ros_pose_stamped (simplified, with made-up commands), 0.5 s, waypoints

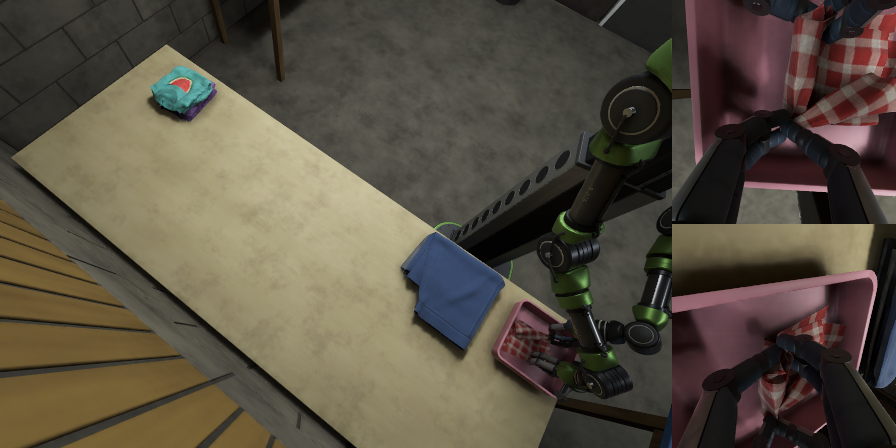R 423 83 38, -16 -45 -88, -20 -86 48, 0, tips 0 -9 144, 12 1 146, -12 4 147. L 327 132 41, 21 -4 -98, -22 -98 -1, 0, tips 0 6 144, 12 -3 146, -12 -4 146. Base. Camera 683 -598 1113, -35 -7 -93, -41 91 8
right_pose: {position: {x: 0.4229, y: 0.0828, z: 0.0382}, orientation: {x: 0.962, y: -0.115, z: -0.052, w: 0.241}}
right_gripper: {position: 0.0000}
right_thumb: {thumb_x: 0.0000, thumb_y: -0.0091, thumb_z: 0.1440}
right_index: {index_x: 0.0115, index_y: 0.0012, index_z: 0.1457}
right_middle: {middle_x: -0.0115, middle_y: 0.0044, middle_z: 0.1469}
left_pose: {position: {x: 0.3272, y: 0.1321, z: 0.0411}, orientation: {x: 0.988, y: -0.109, z: 0.107, w: 0.008}}
left_gripper: {position: 0.0000}
left_thumb: {thumb_x: 0.0000, thumb_y: 0.0059, thumb_z: 0.1444}
left_index: {index_x: 0.0115, index_y: -0.0028, index_z: 0.1460}
left_middle: {middle_x: -0.0115, middle_y: -0.0036, middle_z: 0.1460}
base: {forward: 0.0000, left: 0.0000, turn_left: 0.000}

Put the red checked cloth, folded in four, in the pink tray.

right_pose: {position: {x: 0.4260, y: 0.0937, z: 0.0322}, orientation: {x: 0.958, y: -0.115, z: -0.053, w: 0.256}}
right_thumb: {thumb_x: 0.0000, thumb_y: 0.0135, thumb_z: 0.1324}
right_index: {index_x: 0.0115, index_y: -0.0152, index_z: 0.1368}
right_middle: {middle_x: -0.0115, middle_y: -0.0151, middle_z: 0.1363}
left_pose: {position: {x: 0.3277, y: 0.1403, z: 0.0318}, orientation: {x: 0.988, y: -0.109, z: 0.105, w: 0.008}}
left_thumb: {thumb_x: 0.0000, thumb_y: -0.0158, thumb_z: 0.1317}
left_index: {index_x: 0.0115, index_y: 0.0154, index_z: 0.1363}
left_middle: {middle_x: -0.0115, middle_y: 0.0135, middle_z: 0.1370}
